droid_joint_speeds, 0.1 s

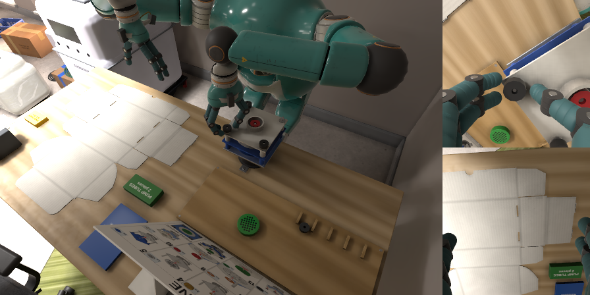R joints 116 77 -44 114 112 -115 -19, 439 -220 957, 0 0 -100, 0 100 0, 126, tips 0 -75 146, 12 74 147, -12 74 147. L joints 135 62 -78 109 109 -92 41, 469 95 889, 1 0 -100, -81 59 0, 30, tips 0 24 145, 12 -23 147, -12 -23 146. Torso joints 293. Base. Camera 882 392 1406, -51 -40 -77, -55 83 -7

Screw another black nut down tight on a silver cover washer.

[0.00, 0.00, 0.00, 0.01, 0.00, 0.00, 0.01, 0.00, 0.000, 0.000, 0.000, 0.000, 0.000, 0.000, 0.000, 0.000, 0.000, 0.18, 0.02, -0.24, 0.01, 0.08, 0.14, 2.07, 0.76, 0.000, 0.000, 0.000, 0.000, 0.000, 0.000, 0.000, 0.000, 0.000, 0.001, 0.000, 0.000, 0.00]
